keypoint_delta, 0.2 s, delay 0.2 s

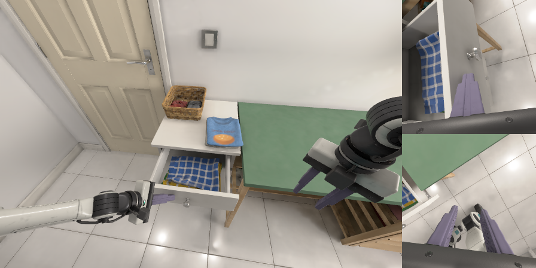R 292 399 162, 0 100 0, 67 0 -74, 46. L -126 621 246, 53 76 38, -12 51 -85, 0. Base. Head 0 45. Camera 1341, 0 71 71, 100 0 0

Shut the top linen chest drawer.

R500500500500501501500501501 L502509533506491514506488512 B500500500 E500500
